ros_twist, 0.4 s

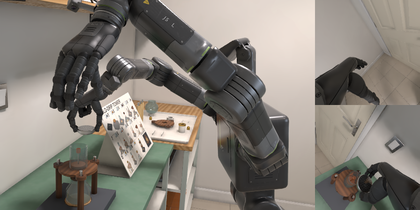R 579 50 269, 1 0 -100, 100 8 1, 51, tips 15 12 124, 24 79 125, 6 77 125, -10 42 56, -22 42 51. L 519 482 467, 0 0 -100, -47 -88 0, 96, tips 15 12 123, 21 -106 124, 4 -106 125, -13 -107 122, -28 -104 102. Base. Camera 410 1068 597, -6 -97 -23, -100 4 6

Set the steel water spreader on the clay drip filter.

right_twist: {linear: {x: 0.040, y: 0.067, z: -0.058}, angular: {x: 0.00, y: 0.00, z: 0.00}}
right_gripper: {position: 0.036}
right_thumb: {thumb_x: 0.000, thumb_y: 0.000, thumb_z: 0.000}
right_index: {index_x: 0.000, index_y: 0.000, index_z: 0.000}
right_middle: {middle_x: 0.000, middle_y: 0.000, middle_z: 0.000}
right_ring: {ring_x: 0.000, ring_y: 0.000, ring_z: 0.000}
right_little: {little_x: 0.000, little_y: 0.000, little_z: 0.000}
left_twist: {linear: {x: 0.000, y: 0.000, z: 0.000}, angular: {x: 0.00, y: 0.00, z: 0.00}}
left_gripper: {position: 0.096}
left_thumb: {thumb_x: 0.000, thumb_y: 0.000, thumb_z: 0.000}
left_index: {index_x: 0.000, index_y: 0.000, index_z: 0.000}
left_middle: {middle_x: 0.000, middle_y: 0.000, middle_z: 0.000}
left_ring: {ring_x: 0.000, ring_y: 0.000, ring_z: 0.000}
left_little: {little_x: 0.000, little_y: 0.000, little_z: 0.000}
cmd_vel: {linear: {x: 0.000, y: 0.000}, angular: {z: 0.000}}
